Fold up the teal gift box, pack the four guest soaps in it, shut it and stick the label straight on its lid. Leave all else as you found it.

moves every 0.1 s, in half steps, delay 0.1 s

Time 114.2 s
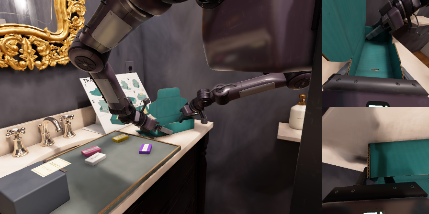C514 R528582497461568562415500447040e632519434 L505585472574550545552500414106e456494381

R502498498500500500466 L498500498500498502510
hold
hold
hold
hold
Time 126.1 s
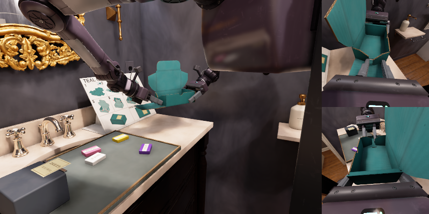C514 R527551486425550458451500587105e628477461 L499549466574550545552499415035e441469368

L518492518
hold
L504498500
hold
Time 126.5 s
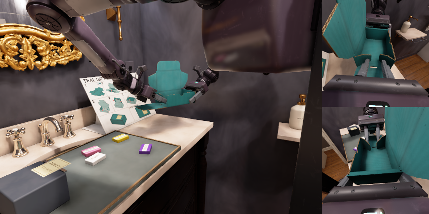C514 R527551485426550454448500585105e626477461 L503548469574550545553500415036e442470371

hold
hold
L511500507
L519500516
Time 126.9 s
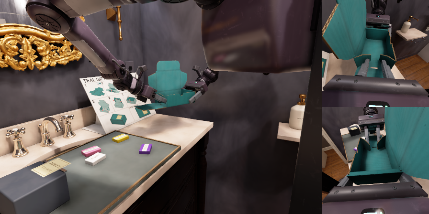C514 R527551485426550454447500585105e626477461 L503548469573550546553500415036e442470371

L515500511
hold
R498498496
hold
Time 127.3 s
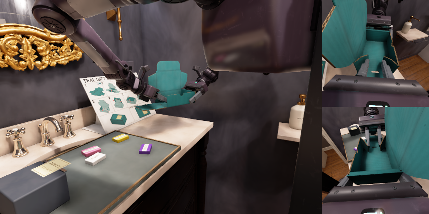C514 R527551485426550454447500585105e626477461 L506548472573550546553500415036e443471373

hold
L474494482500500498514
L445492463498498498500
L424490451493488491500
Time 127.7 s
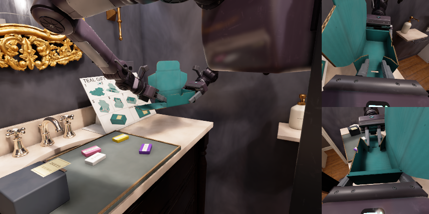C514 R527551485426550454447500585105e626477461 L502548470574550546553500415036e441470369

L420488449484474480500
L432490454471456467500
L449494467460442456500
L462498477456436452500
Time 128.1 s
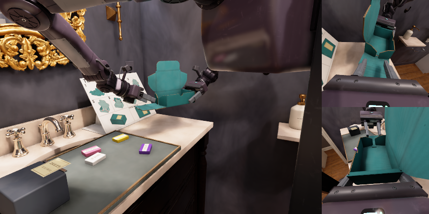C514 R526551484426550454447500585105e626477461 L486546460569545557570475433050e435472351

L467498483456434452500e495516445
L469500483456434452500e496506451
L470502481456434452500
L470508479456434452500
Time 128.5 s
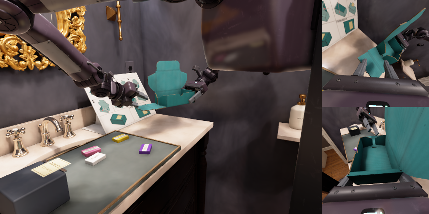C514 R527551484426550454447500585105e626477461 L479546456555543571575437480050e435474341

L474514482460440454500
L487528489475460470500
L504538500489482487500
L527534514
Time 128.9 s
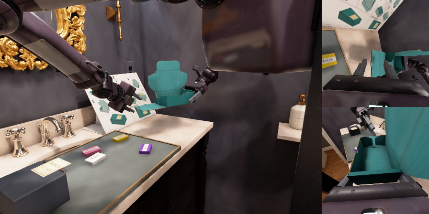C514 R527551484426550454447500585105e626477461 L474551453537550578549418529050e435477335

L542524526498500500500
L552516529
L550508527
L542502522e506510541
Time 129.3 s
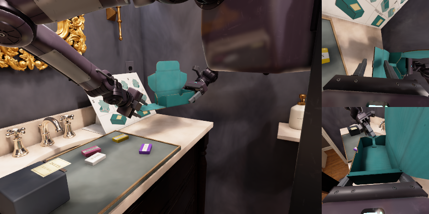C514 R527551485426550454447500585105e626477461 L483556459537550578548418530050e436481344

L535498517498500504500e505500537
L525484512484500527500
L516472505467500553500
L512472501458500568500
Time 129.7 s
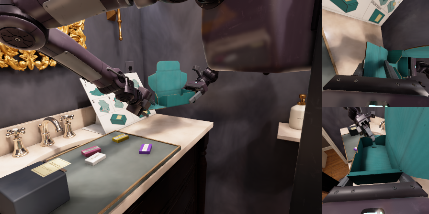C514 R527551485427550454447500585105e626477461 L489556462533558575555424535050e437480349

R498502496 L506486499455500574500e542444638
R496508496 L506496503460500571500e568450655
R493514493 L510506505464500561500
R489528489 L514514505474500544500
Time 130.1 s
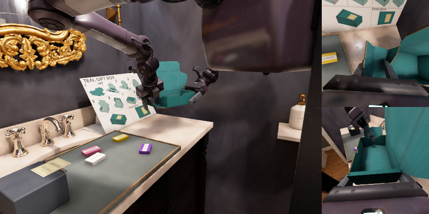C514 R527553485427550454447501585105e625478461 L490553463490586550583480552050e448467382

R489546489 L512524503481500528500
R491570489 L512546503484500525500
R491586491502500500500 L516564505484500527500
R495592493 L521566510488500519500
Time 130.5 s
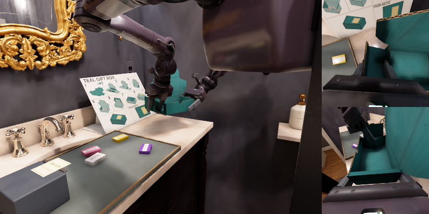C514 R526563484426550454447500585105e621483461 L492559465472588538585504553050e459469394

R497590494 L527560510495500506500
R497572492 L525540510505500490500
R497548492 L519514508512500483500
R497524494 L510500503509500487500
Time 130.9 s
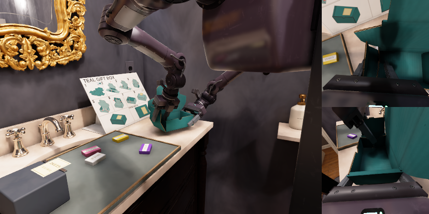C514 R525583484426549454447500585105e609496457 L498572468469588535585509553050e468476399

L506498497505500492500
hold
L502498498500500500500
R500498496500500500509
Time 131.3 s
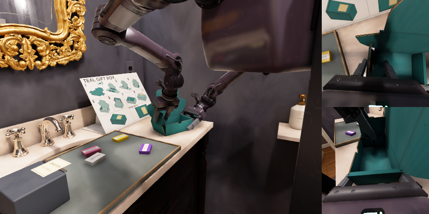C514 R525585483426549454447500585105e607496457 L499572468473588538585503553050e467476398

hold
L498496498
L504480500507500489500
L512460505514500477500
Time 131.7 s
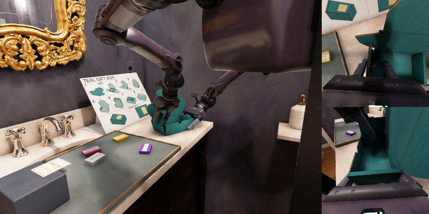C514 R525585483426549454447500585106e607496457 L499572469472588538585504553050e467476399

L521458510519500472500
L531468517519500470500
L536490519517500471500
L536510521514500475500
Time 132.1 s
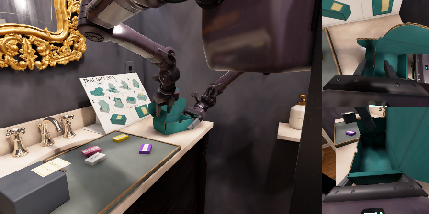C514 R525585483426549454447500585106e607496457 L505564472492586550582478552050e457475391

L531530517509500485500
L521542512e521520514
L514552505497500506500e536522525
L508554501493502513500
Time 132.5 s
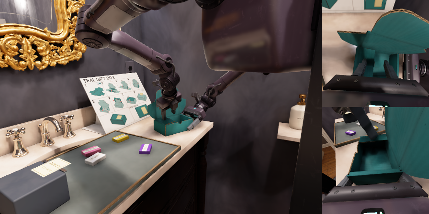C514 R525585483426550454447500585106e607496457 L510571476499584555580468551050e461480393

L502536496493500511500
hold
L496502496
L496502496500500500500
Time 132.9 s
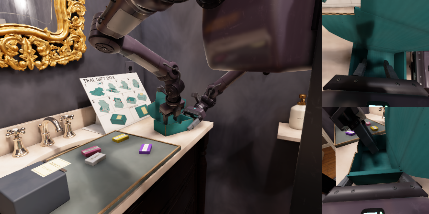C514 R525585483426549454447500585106e607496457 L511577476493586551582476552049e464482395

L496500496
hold
L498496496500500500491
L501468490501492494500
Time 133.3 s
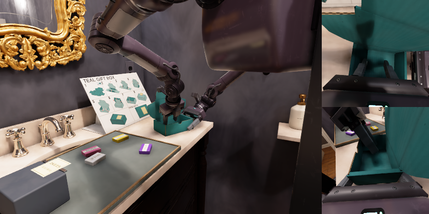C514 R525585483426549454447500585106e607497457 L511577476493586551582476552049e465482395

L501436484501480484500
L498428476505454464500
L492436473509430445500
L482450472508420434500e451524439
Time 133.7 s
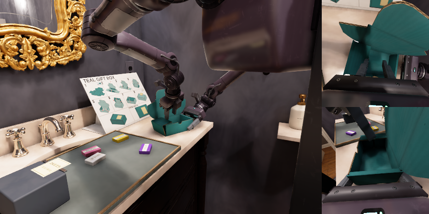C514 R525585483426549454447500585106e607497457 L511567474496585552568464564040e459481391

L476462474504422430500
L470474473502424428500
L464484473501424426500
L460488474501426426500
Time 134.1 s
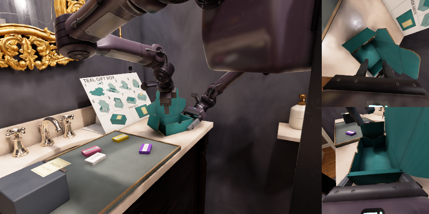C514 R525585483426549454447500585106e607497457 L507558468507582556496444583040e448487375

L458492476499428424500
L458498480497430423500e481518422
L459504484495430423500
L463512489493432423500
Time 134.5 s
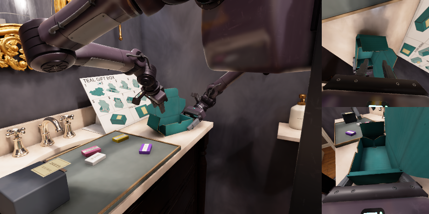C514 R525585483426549454447500585106e607497457 L497557463520575563427468560040e442493355

R502498498 L465522493489434421500
L466530499485436418500
L468538503483438418500
L471542507483438418500
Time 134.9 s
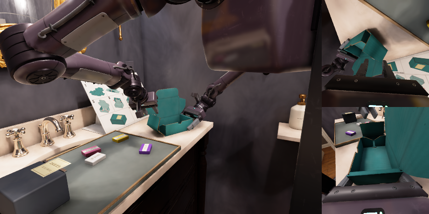C514 R525585483426549454447500585106e607497457 L488562462529564571406533509040e444501342

L475544512483438420500e525540492
L490542519487450439500e528538506
L508534525491466461500
L520524524498480482500
